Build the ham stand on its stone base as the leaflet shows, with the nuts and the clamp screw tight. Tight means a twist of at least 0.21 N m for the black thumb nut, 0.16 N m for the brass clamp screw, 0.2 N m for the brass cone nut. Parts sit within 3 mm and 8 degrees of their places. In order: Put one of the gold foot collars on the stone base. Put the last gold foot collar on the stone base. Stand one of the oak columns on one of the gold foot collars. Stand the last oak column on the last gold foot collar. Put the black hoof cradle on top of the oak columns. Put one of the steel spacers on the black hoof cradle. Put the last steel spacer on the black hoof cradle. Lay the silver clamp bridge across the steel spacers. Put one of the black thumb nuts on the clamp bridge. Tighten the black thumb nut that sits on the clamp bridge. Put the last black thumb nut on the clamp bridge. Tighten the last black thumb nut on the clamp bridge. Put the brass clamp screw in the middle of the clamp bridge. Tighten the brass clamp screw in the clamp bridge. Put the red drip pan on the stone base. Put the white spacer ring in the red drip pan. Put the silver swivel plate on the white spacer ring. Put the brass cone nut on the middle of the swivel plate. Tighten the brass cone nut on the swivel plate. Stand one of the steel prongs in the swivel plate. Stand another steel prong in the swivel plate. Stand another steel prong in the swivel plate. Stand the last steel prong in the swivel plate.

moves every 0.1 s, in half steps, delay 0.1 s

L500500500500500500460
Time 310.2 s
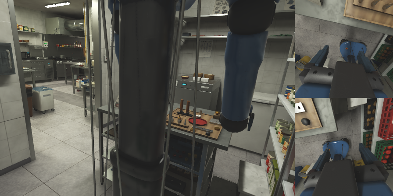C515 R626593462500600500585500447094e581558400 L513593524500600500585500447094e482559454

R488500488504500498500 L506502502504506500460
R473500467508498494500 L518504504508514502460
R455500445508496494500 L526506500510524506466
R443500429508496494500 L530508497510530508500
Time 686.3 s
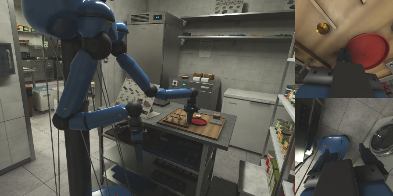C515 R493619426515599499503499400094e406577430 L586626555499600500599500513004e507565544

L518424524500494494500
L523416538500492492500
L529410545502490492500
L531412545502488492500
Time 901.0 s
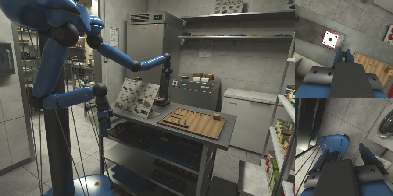C515 R447607460515599500504499400094e361566463 L553562661517591537593498463013e474529605

B485508492
B479511489
B472513487
B467516485
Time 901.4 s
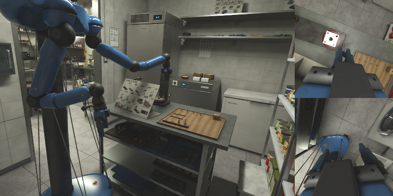C515 R441608462514599499502499400094e354566467 L551562660517591537592498461013e470529606

B463519482
B459521480
B455523478
B452524476
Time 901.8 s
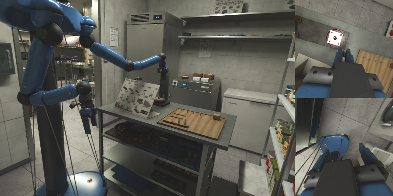C515 R421607467515599499497499400094e335566477 L542562659519591535590498456013e459529610

B450525475
B449526475
B448527475
B448527474
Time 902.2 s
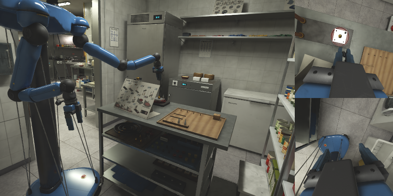C515 R396607477515599497489499401094e311566492 L531562659522591534586498449013e445529616

B448526475
B450525476
B453524477
B456523478
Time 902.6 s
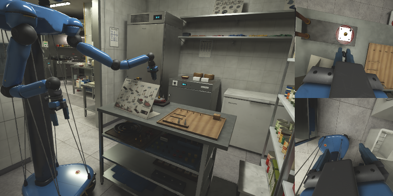C515 R371607489514599496482499402094e287566511 L519562660525591532582498443013e430529623

B460520480
B464518482
B469516485
B474513488
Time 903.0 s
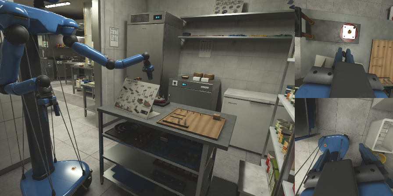C515 R351607499514599495476499403094e269566526 L510562661527591530578498438013e419529630

B480509490
B486506493
B492504496
B497503498
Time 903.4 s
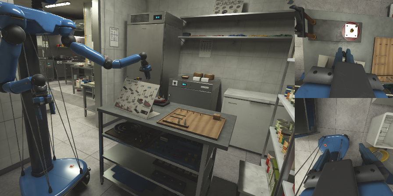C515 R342607505514599495473499404094e261566535 L506562662528591529576498435013e413529633

B500504498
B499509496
B497516493
B495522490
